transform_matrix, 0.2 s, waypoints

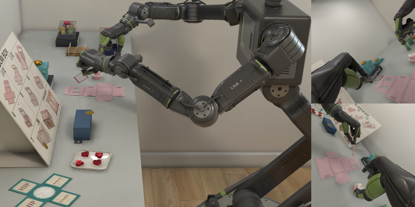R 582 -204 919, 25 19 -95, 74 59 32, 34, tips 15 13 125, 15 80 125, 6 44 74, -10 40 66, -22 39 60. L 669 -25 925, 49 -45 -74, -55 50 -67, 0, tips 15 -39 124, 17 -50 125, 6 -45 66, -10 -42 58, -22 -40 53. Base. Camera 570 1713 1576, -8 -91 -41, -100 8 4
right matrix: -0.620 0.743 0.253 0.582 0.784 0.590 0.193 -0.204 -0.006 0.318 -0.948 0.919; gripper: 0.034; thumb: 0.015 0.013 0.125; index: 0.015 0.080 0.125; middle: 0.006 0.044 0.074; ring: -0.010 0.040 0.066; little: -0.022 0.039 0.060
left matrix: -0.674 -0.548 0.495 0.669 -0.738 0.499 -0.453 -0.025 0.002 -0.671 -0.741 0.925; gripper: 0.000; thumb: 0.015 -0.039 0.124; index: 0.017 -0.050 0.125; middle: 0.006 -0.045 0.066; ring: -0.010 -0.042 0.058; little: -0.022 -0.040 0.053
base: 0.000 0.000 0.000

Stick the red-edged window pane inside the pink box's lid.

right matrix: -0.620 0.742 0.253 0.583 0.784 0.590 0.192 -0.204 -0.007 0.317 -0.948 0.919; middle: 0.006 0.044 0.075; ring: -0.010 0.040 0.067; little: -0.021 0.039 0.060
left matrix: -0.673 -0.547 0.497 0.674 -0.739 0.498 -0.453 -0.060 0.000 -0.673 -0.740 0.914; thumb: 0.017 -0.046 0.122; index: 0.017 -0.047 0.123
